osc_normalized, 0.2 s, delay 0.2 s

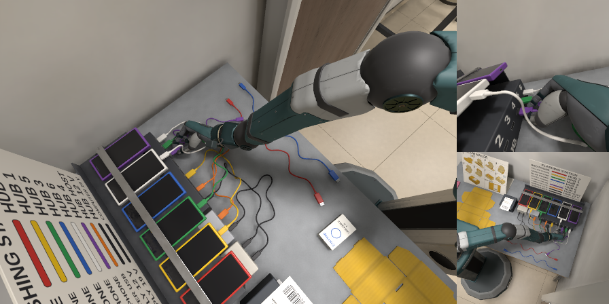R 615 495 38, 12 84 -53, 98 -19 -7, 2, tips 10 35 124, 16 59 127, 7 45 62. Base. Camera 311 502 719, 27 -16 -95, -64 -77 -5

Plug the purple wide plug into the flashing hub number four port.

[-0.004, 0.003, 0.005, -0.038, 0.047, 0.007, 1.00, 0.000, 0.000, 0.000, 0.000, 0.000, 0.000, 0.000, 0.000, 0.000, 0.000, 0.000, 0.000]
